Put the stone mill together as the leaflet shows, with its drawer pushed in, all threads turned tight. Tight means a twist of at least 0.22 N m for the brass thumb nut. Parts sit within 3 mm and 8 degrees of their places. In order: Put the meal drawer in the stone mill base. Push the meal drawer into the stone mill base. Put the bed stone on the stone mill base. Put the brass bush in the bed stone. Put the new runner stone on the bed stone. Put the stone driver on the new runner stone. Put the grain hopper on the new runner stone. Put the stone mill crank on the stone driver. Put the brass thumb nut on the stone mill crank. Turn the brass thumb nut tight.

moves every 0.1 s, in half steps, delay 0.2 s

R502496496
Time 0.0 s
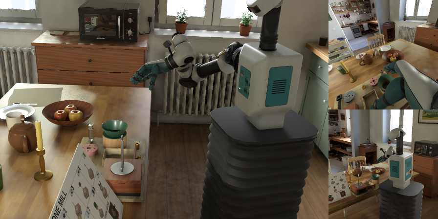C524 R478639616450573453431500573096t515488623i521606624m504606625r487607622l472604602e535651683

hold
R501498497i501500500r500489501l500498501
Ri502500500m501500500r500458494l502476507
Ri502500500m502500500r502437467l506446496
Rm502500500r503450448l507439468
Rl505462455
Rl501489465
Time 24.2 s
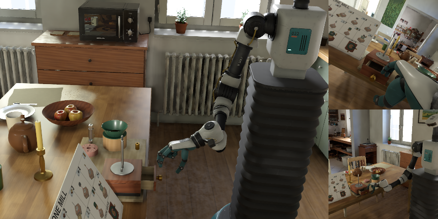C524 R510707563461588474408460500060t515509624i524584625m506584625r490540566l479539560e575659649

R473524498
R461506498
R458500500
R458496500
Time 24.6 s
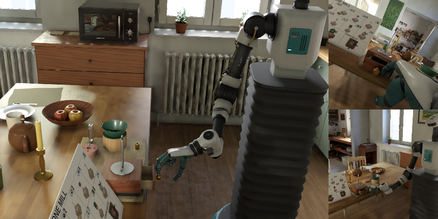C524 R507715563460587472409458499060t515509624i524584625m506584625r490540566l479539560e576659648

R462494500
R472496501
R479496501
R488496500m500501500
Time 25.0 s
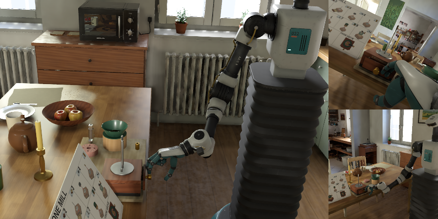C524 R498715563460587472409458499060t515509624i524584625m506584625r490540566l479539560e570657646

R493498500m500505500
R495498499500500500500
Rm500508501
Rm500509501
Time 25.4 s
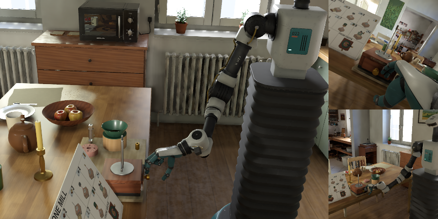C524 R496715563459587472409458499058t515509624i524584625m506579625r490540566l479539560e569657645

R505490501t500490500i500511500m500523500
R523472503t500485500i500515500m500531499
R519446505499500494500m499532497
R498426513495498484500
R470420516493496476500m500510498
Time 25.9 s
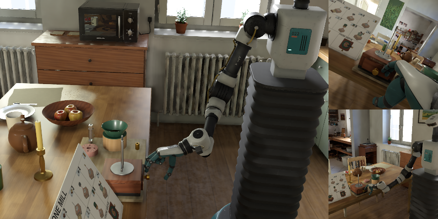C524 R498713563459587472409458500078t515501624i524594626m507594626r490540566l479539560e569657647

R451432516492496472500i500501500m500492502
R447448513492498475500m501488503
R456460508493498481500m500489502
R472474503497498488500
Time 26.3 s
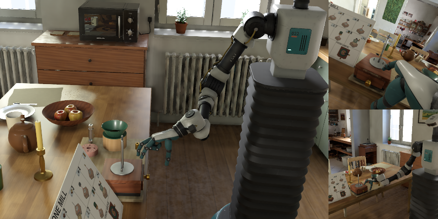C524 R493698566474591467404473500096t515494624i524600625m506611623r490540566l479539560e557651657

R489486502
Rm500499500
R503496501500500500500
hold
